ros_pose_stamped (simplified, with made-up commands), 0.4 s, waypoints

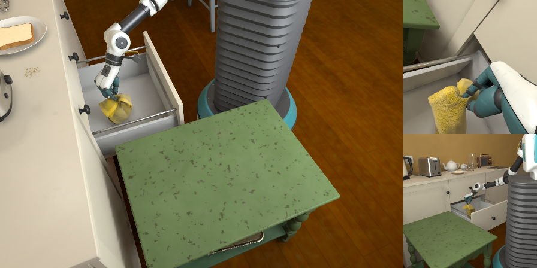R 559 -382 559, 4 2 -100, 100 -7 4, 0, tips 5 36 124, 18 47 124, 6 45 63, -10 43 56, -22 42 51. Camera 1096 311 1383, -53 -29 -80, -48 88 0
pose: {position: {x: 0.5590, y: -0.3822, z: 0.5592}, orientation: {x: 0.732, y: 0.681, z: 0.022, w: 0.005}}
gripper: {position: 0.0000}
thumb: {thumb_x: 0.0045, thumb_y: 0.0364, thumb_z: 0.1236}
index: {index_x: 0.0176, index_y: 0.0469, index_z: 0.1242}
middle: {middle_x: 0.0063, middle_y: 0.0450, middle_z: 0.0629}
ring: {ring_x: -0.0097, ring_y: 0.0429, ring_z: 0.0557}
little: {little_x: -0.0220, little_y: 0.0417, little_z: 0.0508}

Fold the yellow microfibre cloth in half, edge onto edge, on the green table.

pose: {position: {x: 0.5369, y: -0.4031, z: 0.5964}, orientation: {x: 0.748, y: 0.660, z: 0.075, w: -0.004}}
thumb: {thumb_x: 0.0156, thumb_y: 0.0492, thumb_z: 0.1205}
index: {index_x: 0.0197, index_y: 0.0354, index_z: 0.1191}
middle: {middle_x: 0.0063, middle_y: 0.0445, middle_z: 0.0633}
ring: {ring_x: -0.0098, ring_y: 0.0425, ring_z: 0.0559}
little: {little_x: -0.0214, little_y: 0.0408, little_z: 0.0515}
